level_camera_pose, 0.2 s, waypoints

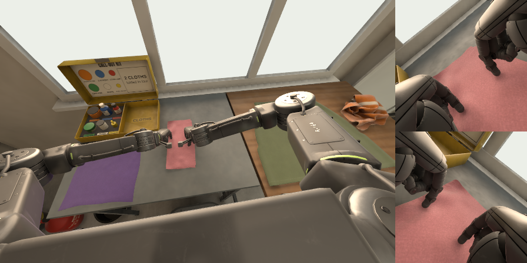R -51 581 334, -15 99 -5, -31 1 95, 25, tips 13 13 105, 13 65 106, 5 36 62, -8 33 55, -18 32 50. L -140 582 324, 16 99 -2, -9 0 -100, 25, tips 12 -13 105, 12 -66 106, 5 -36 63, -8 -33 56, -18 -33 50. Base. Head -9 56. Camera 595, 0 83 55, 100 0 0
R487645334485599495469501595025t500500500i500500500m500500500r500500500l500500500 L465646331516599498491500400025t500500500i500500500m500500500r500500500l500500500 B500500500 E500500

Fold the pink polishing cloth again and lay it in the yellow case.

R487647334485599495469500595025 L465647331515599498490500401025
